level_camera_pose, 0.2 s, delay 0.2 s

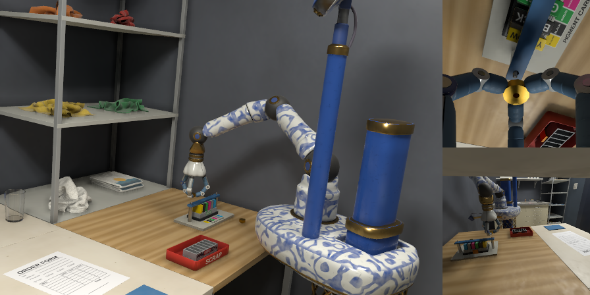R -57 569 1832, 0 100 -1, 75 0 -67, 21, tips 0 -19 132, 16 9 132, -16 9 132. Base. Camera 687, 2 19 98, 99 -10 0
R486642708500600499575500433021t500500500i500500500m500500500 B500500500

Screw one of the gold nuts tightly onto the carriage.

R486646708500600500590500457006t500503499i493496496m507497496
